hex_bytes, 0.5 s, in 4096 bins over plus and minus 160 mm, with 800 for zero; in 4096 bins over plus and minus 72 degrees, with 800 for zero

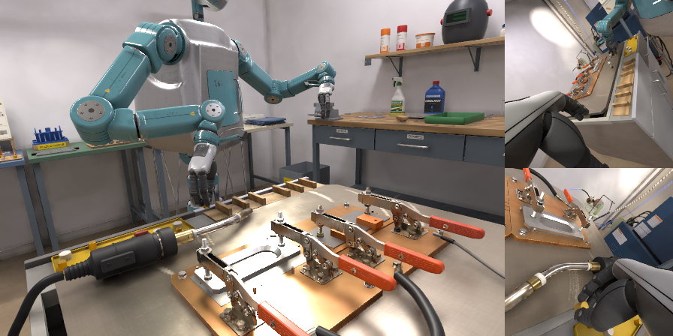R -130 255 726, -1 100 0, -30 0 -95, 8, tips 16 34 125, 24 57 125, 7 57 126. L 286 115 1279, -3 98 -17, 16 18 97, 96, tips 15 12 123, 21 -106 124, 4 -106 125. Base. Camera 1119, -1 24 97, 100 6 0

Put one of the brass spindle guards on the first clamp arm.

D8071561D8087FF62EFFF80480E7F8800800800800800800800800800800800800000800800800800800800800800800800800800
